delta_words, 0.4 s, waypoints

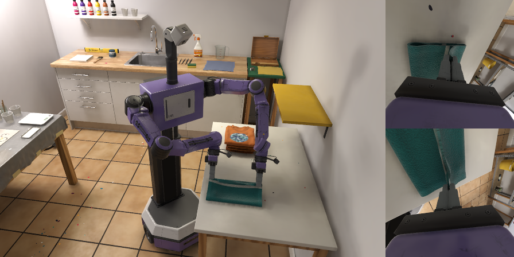R 109 1013 1114, -8 86 -51, -13 -51 -85, 4. L 362 1020 1062, -8 86 -51, -13 -51 -85, 7. Base. Camera 1094, 0 53 85, 100 0 0

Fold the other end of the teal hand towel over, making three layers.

R right 6 down 20 away 29 tipnear 3 tipleft 1 close 2 L right 4 down 17 away 26 tipnear 3 tipleft 1 open 1 B500500500
